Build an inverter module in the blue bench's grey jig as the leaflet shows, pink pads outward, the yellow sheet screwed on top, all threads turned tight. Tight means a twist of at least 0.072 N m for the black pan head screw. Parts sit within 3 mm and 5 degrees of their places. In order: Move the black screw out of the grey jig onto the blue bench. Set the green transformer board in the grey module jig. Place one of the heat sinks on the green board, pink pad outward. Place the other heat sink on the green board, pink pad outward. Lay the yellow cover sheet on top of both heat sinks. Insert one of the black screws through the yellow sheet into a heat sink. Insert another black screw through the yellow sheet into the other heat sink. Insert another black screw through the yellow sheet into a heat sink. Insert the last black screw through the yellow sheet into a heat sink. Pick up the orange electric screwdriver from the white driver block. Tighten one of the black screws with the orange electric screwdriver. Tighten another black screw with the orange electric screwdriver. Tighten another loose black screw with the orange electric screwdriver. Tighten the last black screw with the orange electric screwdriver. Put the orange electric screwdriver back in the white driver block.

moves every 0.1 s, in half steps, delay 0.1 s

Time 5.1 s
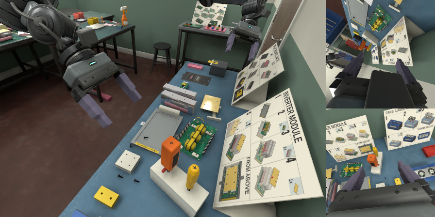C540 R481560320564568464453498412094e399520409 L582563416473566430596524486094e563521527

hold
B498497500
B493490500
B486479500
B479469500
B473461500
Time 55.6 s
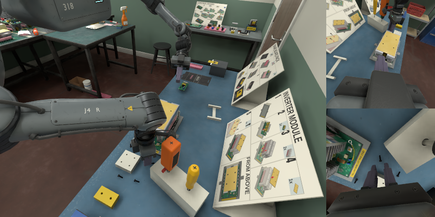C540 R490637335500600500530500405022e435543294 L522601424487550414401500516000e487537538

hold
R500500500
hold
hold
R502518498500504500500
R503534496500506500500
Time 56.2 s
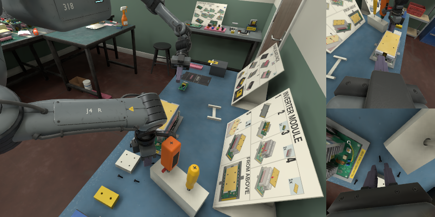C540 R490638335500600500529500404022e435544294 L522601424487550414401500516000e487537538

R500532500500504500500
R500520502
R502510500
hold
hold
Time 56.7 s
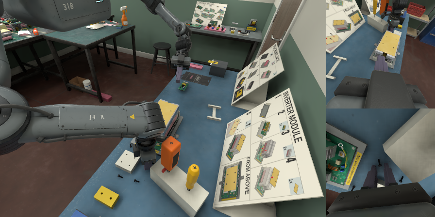C540 R491644335500600500527500404022e435546296 L522601424487550414401500516000e487537538

R500502498500502500497
hold
hold
hold
R500502500500500500497
hold
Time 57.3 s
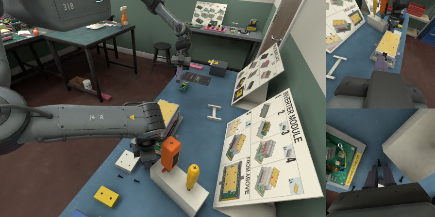C540 R491644335500600500526500403016e435546296 L522601424487550414401500516000e487537538

R500502500500500500497
hold
R500502500500500500497
hold
R498502500500500500497
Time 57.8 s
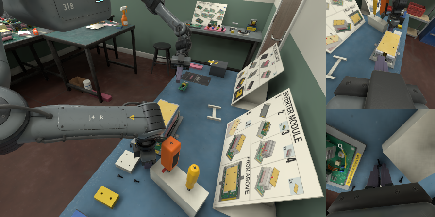C540 R491644335500600500526500403010e435546296 L522601424487550414401500516000e487537538

hold
hold
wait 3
R500486502
R499468506500504498500
R502456516501520490500
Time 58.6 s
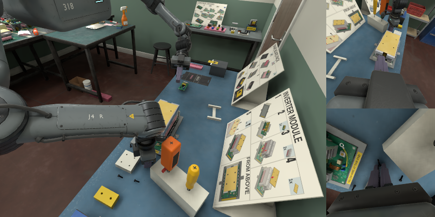C540 R491641335500600500525500403008e435546296 L522601424487550414401500516000e487537538

R500452528504538484500
R498448542509558477500
R497446550514574470500
R497448552520580468500
R499454550527580467500
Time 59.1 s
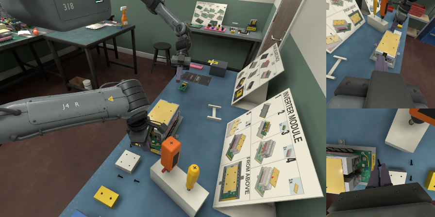C540 R491627346522598503476508403008e426546291 L522601424487550414401500516000e487537538

R504458547532580468500
R504460545536576468500
R506464543538570471500
R507466541542564473500e429520507
R511468538544560474500e429524515
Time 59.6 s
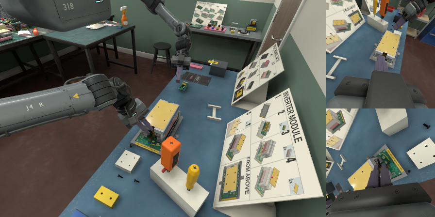C540 R492616358552585506428547450008e408550290 L522601424486550414401500516000e487537538

R511468536546556474500e430534529
R511468538550554472500e427552551
R515468540556556471500e437558562
R517466541562556472500e455554567
R523466541568552471500e467550566
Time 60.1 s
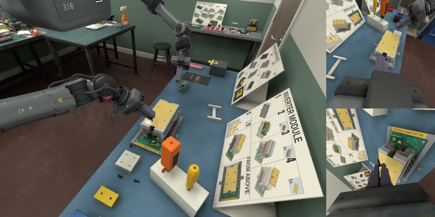C540 R495607369575566509434572521008e390561301 L522601424486550415401500516000e487537538

R526468544570548471500e475546567
R530466548574544471500e483542568
R536468551578538472500
R544472552580532472500
R550478549576526474500
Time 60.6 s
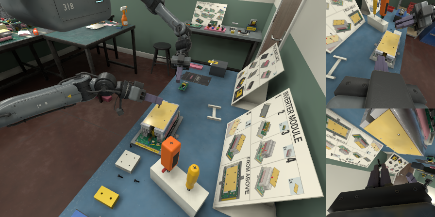C540 R504598382593536510473544586008e385573319 L522601424487550414401500516000e487537538

R557492544567518479500
R550508535552510485500
R530520516532506490500
R509524505513502496500
R500516500
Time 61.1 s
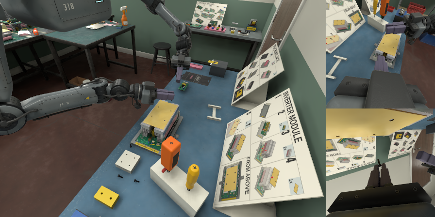C540 R515599390598515510490500599008e389580335 L522601424487550414401500515000e487537538

hold
hold
hold
hold
R500526500508500501500
R500550500512500502500
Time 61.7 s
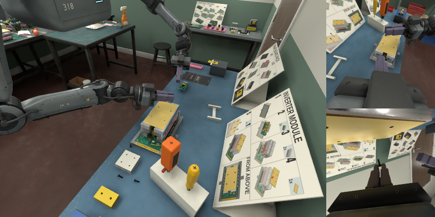C540 R515600390598515510489500599008e389580335 L522601424487550414401500516000e487537538

R500554502508500501500e507502505
R500546500
R502530500
R500516500
R500510500
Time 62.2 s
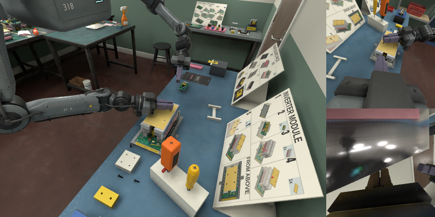C540 R515612390598515511490494599008e391581337 L522601424487550414401500516000e487537538

R500512500
hold
hold
hold
hold
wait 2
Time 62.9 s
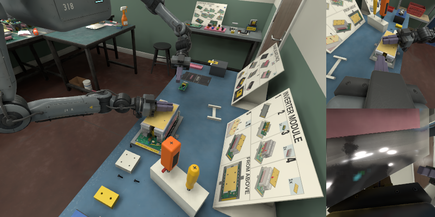C540 R515614390598516511490495599008e391581338 L522601424487550414401500516000e487537538

hold
R500502502
R500506502500500500511
R500506502
hold
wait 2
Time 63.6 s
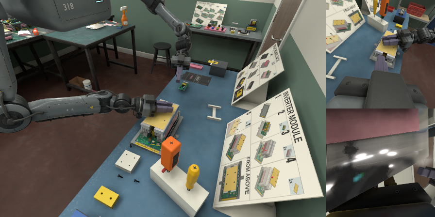C540 R515615391598516511490495599019e391581338 L522601424487550414401500516000e487537538

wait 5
R500502498
hold
R500500498
hold
hold
R498484500
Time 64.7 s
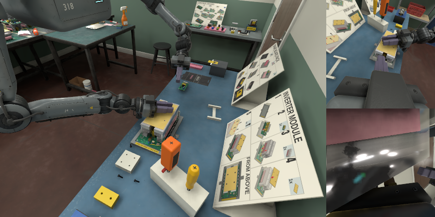C540 R515615390598516511490495599019e391581338 L522601424487550414401500516000e487537538

R492466497496498503500
R474462482481496508500
R458468464464492513496
R445480442443486521500
R439490427428478529500
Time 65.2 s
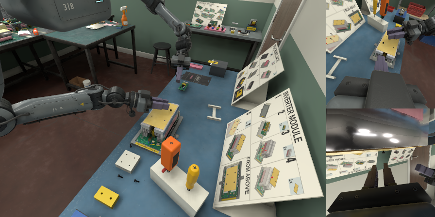C540 R508607385596526512485513598019e387578330 L522601424487550414401500516000e487537538

R442502422421468532500
R447512424421462532500e501436401
R453516429423456532500
R454520433427450535500
R456524438433446534500
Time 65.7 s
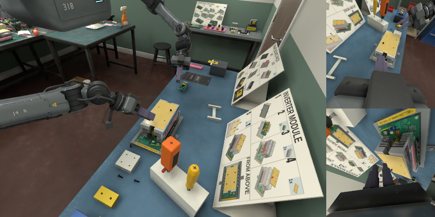C540 R493609365578561510444562555015e383562304 L522601424487550414401500516000e487537538

R458524438439442534500
R459526442445440533500e546432440
R461526442451440532500e554446455
R459530440457438535500e552466473
R454534435459430539500e553478483
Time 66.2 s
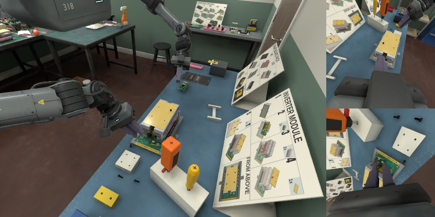C540 R481616349551586506416551481015e392544287 L522601424487550414401500515000e487537538

R451540431462424541500
R449546429470420542500
R449554429476422541500
R451562431483430538500
R460560448490446531500
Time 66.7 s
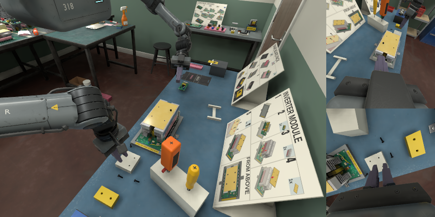C540 R467628330513599502444509417015e402540283 L522601424487550414401500515000e487537538

R478548471495466520500
R490532487499482510500
R497514496
hold
R500500500
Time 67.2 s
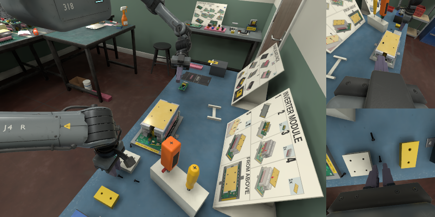C540 R463637324500600500465500406015e406542285 L522601424487550414401500516000e487537538

hold
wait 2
R500518498500506500500
R500534498500510500500
R500532502500508500500
R502520502
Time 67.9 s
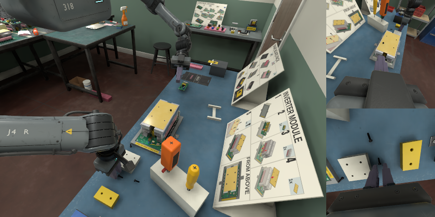C540 R463642324500600500460500408015e406543286 L522601424487550414401500516000e487537538

hold
R500502500
R500502500500500500497
hold
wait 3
R500502500500500500497
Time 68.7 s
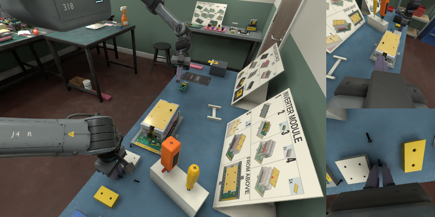C540 R463644324500600500459500409012e406544286 L522601424487550414401500516000e487537538

hold
R498502500500500500497
hold
hold
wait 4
R500482502500502498500
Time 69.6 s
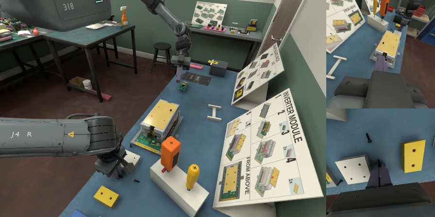C540 R463644324500600500459500409008e406544286 L522601424487550414401500516000e487537538

R501462506501506496500
R512444520503520490500
R523438537509536481500
R532438561516554472500
R540442578525570465500
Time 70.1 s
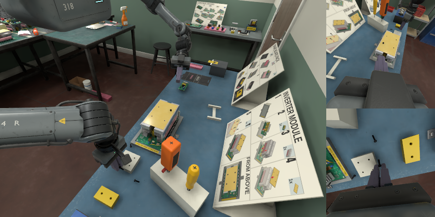C540 R466633329509600502446507416008e403541284 L522601424487550414401500516000e487537538

R544448582533576462500
R542454576539574463500
R541458572547572466500
R539460572553570467500e450514516
R539462572557566467500
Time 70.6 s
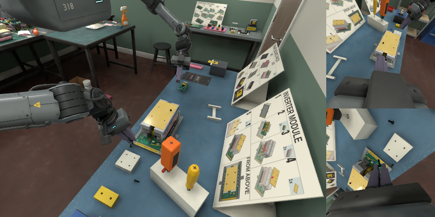C540 R477619350546588514416548476008e390542285 L522601424486550414401500516000e487537538

R537462569562562470500
R536464567566556470500
R538464567570552471500
R537462571576546474500
R538460578580540474500
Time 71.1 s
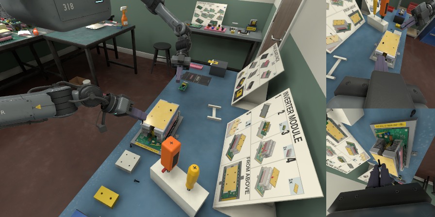C540 R487608369578559523440558555008e380554297 L522601424487550414401500516000e487537538

R541460586580534476500
R541462590578526478500
R537470584563518482500e515556583
R529484568544510488500
R519506541525504493500
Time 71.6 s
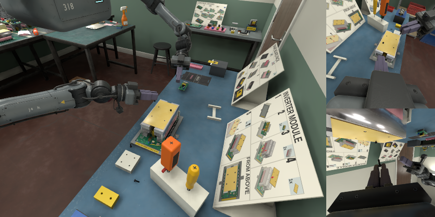C540 R498598391594522527470511595008e380572319 L522601424487550415401500516000e487537538

R506522517510500497500
R500518502
R498506500500500500500
R500502500
hold
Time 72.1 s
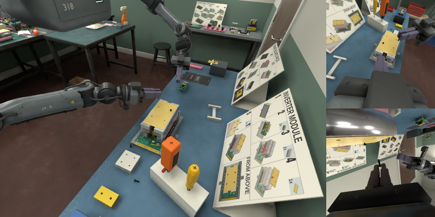C540 R501600397595515527472500596008e382576326 L522601424487550414401500516000e487537538

hold
hold
R500526500
R502550500502500500500
R502554500
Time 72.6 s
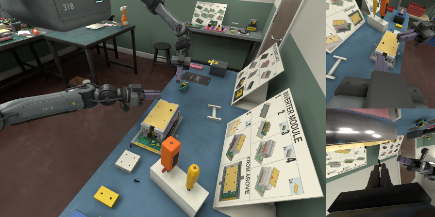C540 R501604397595515527472500596008e382576326 L522601424487550414401500516000e487537538

R500546500
R498530500
R500516500
R500512500
R500510500
